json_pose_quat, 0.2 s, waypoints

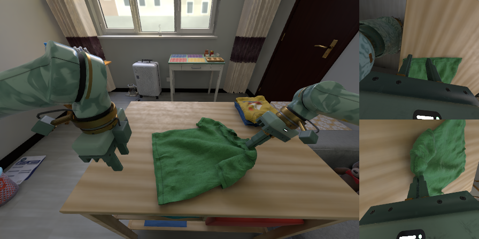R 509 -252 92, -1 50 -86, -1 86 50, 3. L 412 151 154, 1 0 -100, 100 1 1, 36. Base. Head 0 39. Camera 236 0 425, 78 0 -63, 0 -100 0
{"right": {"position": [0.509, -0.252, 0.092], "rotation": [0.003, 0.004, -0.965, -0.261], "gripper": 0.003}, "left": {"position": [0.412, 0.151, 0.154], "rotation": [0.005, 0.704, 0.710, 0.003], "gripper": 0.036}, "base": [0.000, 0.000, 0.000], "head": [-0.001, 0.680]}

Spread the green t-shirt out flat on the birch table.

{"right": {"position": [0.508, -0.263, 0.084], "rotation": [0.003, 0.004, -0.958, -0.286], "gripper": 0.004}}
